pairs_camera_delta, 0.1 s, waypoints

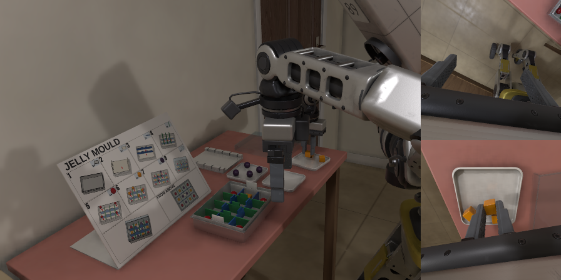R 357 39 1405, 8 92 39, -84 -14 52, 19. L 127 66 682, 9 92 38, 28 -39 88, 110. Base. Camera 647, -8 -92 -38

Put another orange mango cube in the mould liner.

R: position x=-15 y=-26 z=-30 rotation rx=+0.0 ry=+0.1 rz=+0.0 grip=-2 | L: position x=+0 y=+0 z=+0 | base forward=-1 left=+0 turn_left=+0.0
